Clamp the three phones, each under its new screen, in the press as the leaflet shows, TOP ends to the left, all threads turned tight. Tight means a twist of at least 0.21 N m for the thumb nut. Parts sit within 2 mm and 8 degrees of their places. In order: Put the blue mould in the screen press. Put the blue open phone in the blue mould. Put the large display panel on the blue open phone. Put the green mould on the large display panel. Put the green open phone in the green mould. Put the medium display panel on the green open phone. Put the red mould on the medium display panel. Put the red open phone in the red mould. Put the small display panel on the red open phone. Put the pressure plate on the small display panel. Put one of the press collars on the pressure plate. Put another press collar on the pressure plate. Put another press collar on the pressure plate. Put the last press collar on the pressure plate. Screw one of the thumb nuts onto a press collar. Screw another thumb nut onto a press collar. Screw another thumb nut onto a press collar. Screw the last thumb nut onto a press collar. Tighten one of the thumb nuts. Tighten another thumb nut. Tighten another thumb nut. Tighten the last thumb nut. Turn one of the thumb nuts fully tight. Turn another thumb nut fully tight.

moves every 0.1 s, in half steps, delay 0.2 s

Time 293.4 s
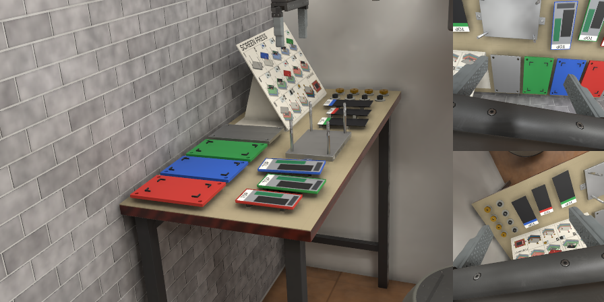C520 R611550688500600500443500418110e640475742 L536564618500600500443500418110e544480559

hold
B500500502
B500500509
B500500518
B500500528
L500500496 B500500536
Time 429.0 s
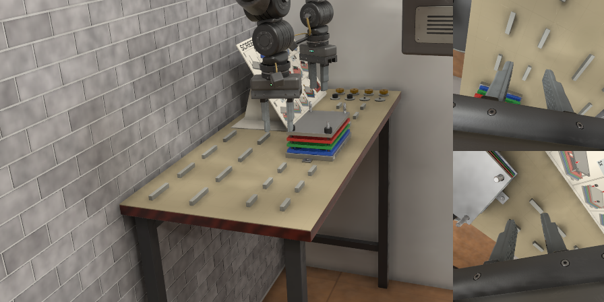C520 R560609670500600500443500582035e601511700 L521607573500600500403500526044e492504532

R561506620
R558512617
R557520611e575502530
R553530605
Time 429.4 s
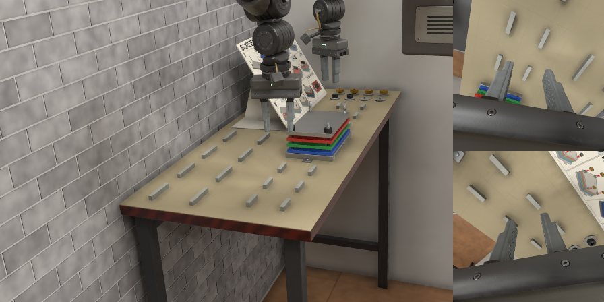C520 R573611696500600500443500582035e621511712 L521607573500600500403500526044e492504532

R552538599
R546546592
R544550589
R542554583e528548508
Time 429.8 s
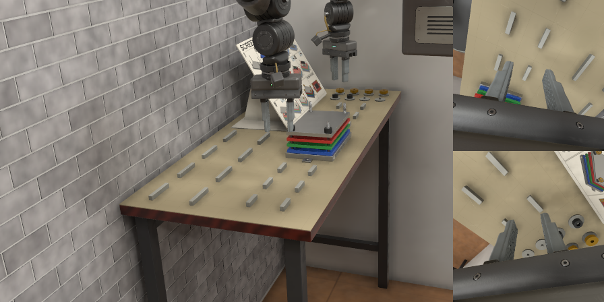C520 R584617717500600500443500582035e634513717 L521607573500600500403500526044e492504532

R541556580e520546504
R536548569e508536502
R526536554
R514520530
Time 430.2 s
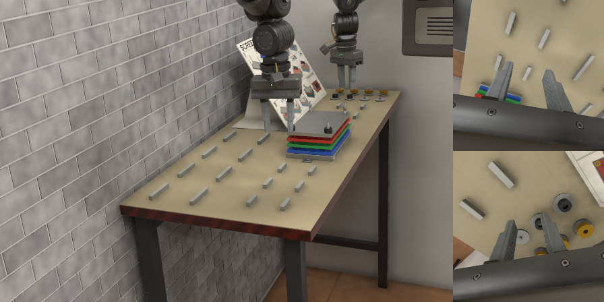C520 R593629735500600500443500582035e640522719 L521607573500600500403500526044e492504532

hold
hold
hold
hold
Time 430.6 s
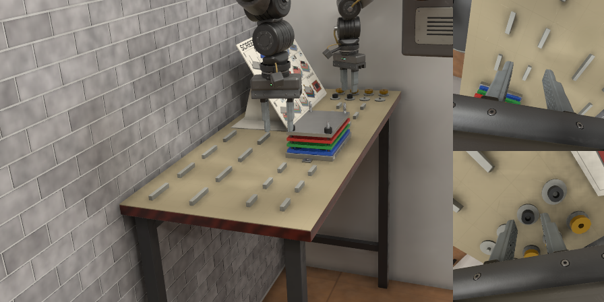C520 R596632740500600500443500582035e640525719 L521607573500600500403500526044e492504532

R503506499
R503514499
R501518498
R498518499
R498518499
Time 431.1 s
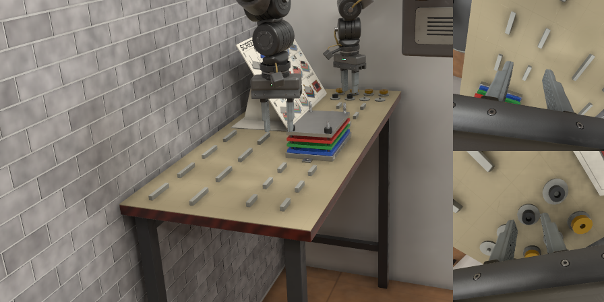C520 R596634740500600500443500582035e640526719 L521607573500600500403500526044e492504532

R500518500
R501512498
hold
hold
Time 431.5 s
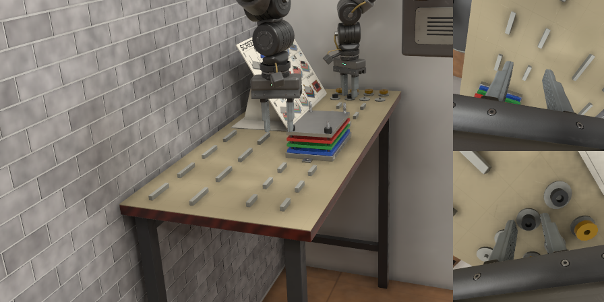C520 R596638740500600500443500582035e639529718 L521607573500600500403500526044e492504532

hold
R500500500500500500481
hold
R500500500
hold
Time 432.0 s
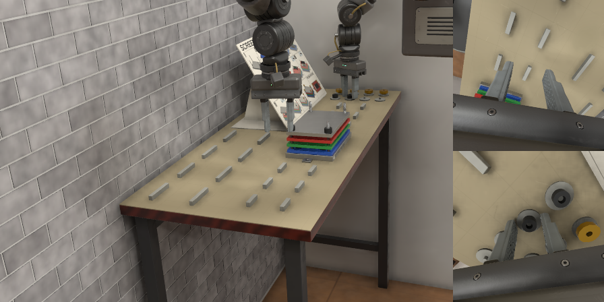C520 R596638740500600500443500582035e639529718 L521607573500600500403500526044e492504532

hold
hold
R500498500500500500496
hold
R500500500
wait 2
R499474497
R497446492
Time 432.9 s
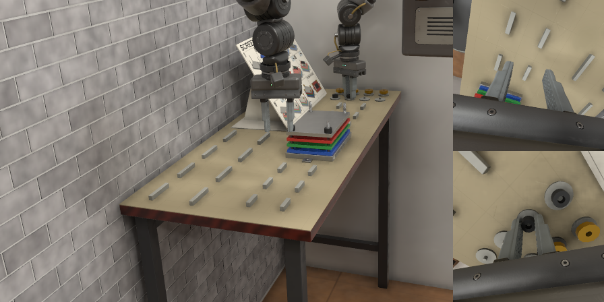C520 R596638740500600500443500582019e639529718 L521607573500600500403500526044e492504532

R485418472
R474404446
R462398426
R457404414
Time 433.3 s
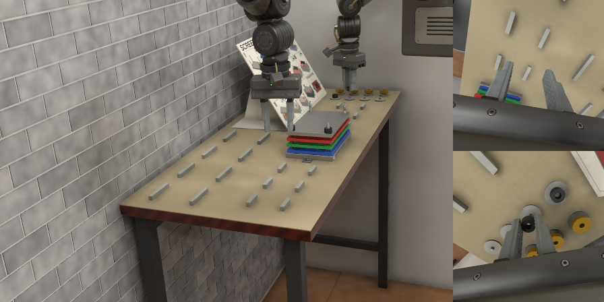C520 R595629738500600500443500582019e641522719 L521607573500600500403500526044e492504532

R449422399
R444448387
R438474377e432482483
R435492373e418492475
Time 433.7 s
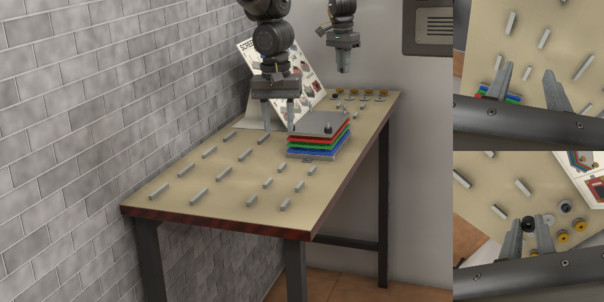C520 R586609720500600501443499582019e640511719 L521607573500600500403500526044e492504532

R435502373e412502470
R438506373e406508460
R436504372
R437506374
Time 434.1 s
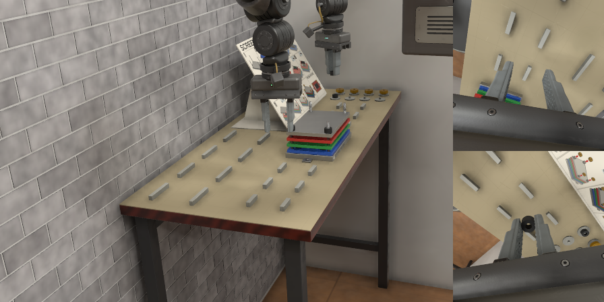C520 R573606695500600500443500582019e624510714 L521608573500600500403500526044e492504532

R439504380
R443508384
R455516409
R468520436
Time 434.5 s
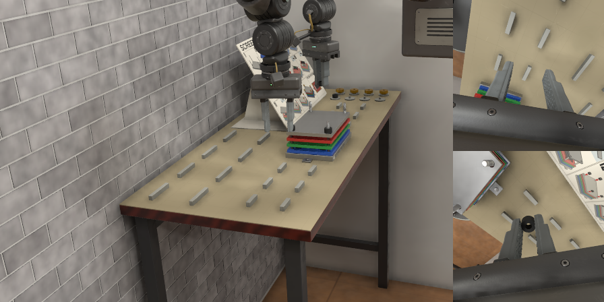C520 R560607669500600500443500582019e603512702 L521607573500600500403500526044e492504532

R485514469
hold
hold
R502498501
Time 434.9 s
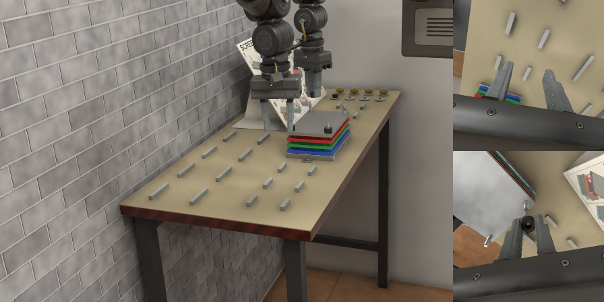C520 R553611654500600500443500582019e592516692 L521607573500600500403500526044e492504532

hold
R493502496
R485506490
R483510489
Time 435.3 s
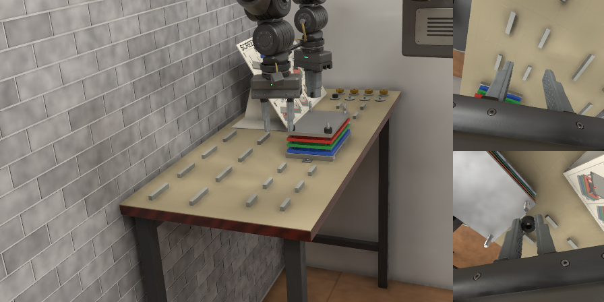C520 R553611654500600500443500582019e592516692 L521607573500600500403500526044e492504532

R489512494
R498512499
R502512501
R502510501
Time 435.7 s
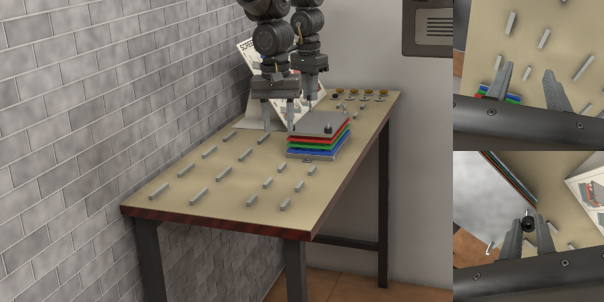C520 R550612653500600500443500582019e590517690 L521607573500600500403500526044e492504532

hold
hold
hold
hold
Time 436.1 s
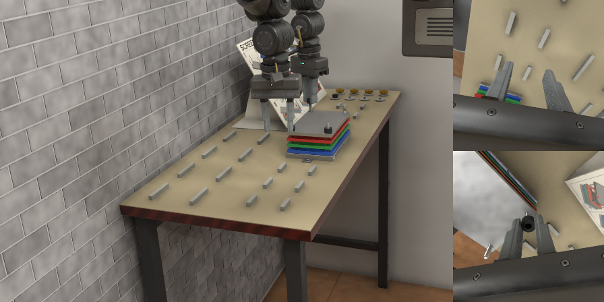C520 R550614653500600500443500582018e590519690 L521607573500600500403500526044e492504532

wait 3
R502516501
R502530501
R502534501
R502526501
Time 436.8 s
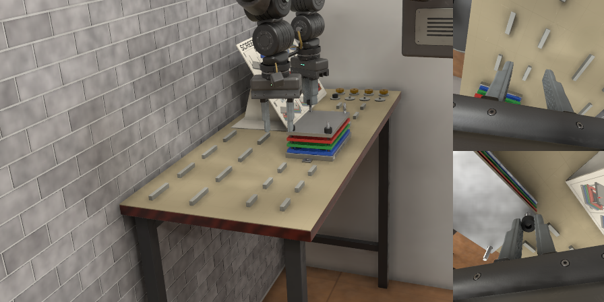C520 R550616653500600500443500582018e590519690 L521607573500600500403500526044e492504532

hold
R503504499
hold
hold
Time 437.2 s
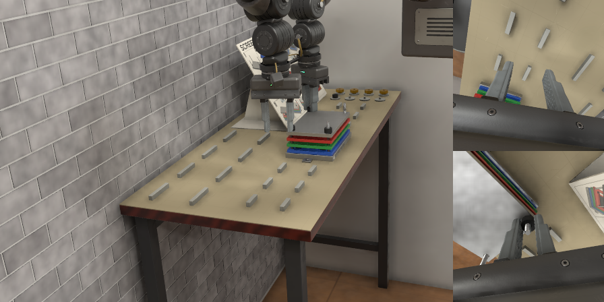C520 R550620653500600500443500582018e590523689 L521607573500600500403500526044e492504532

R502500501
R502500501500498500514
hold
R502500501500500500500
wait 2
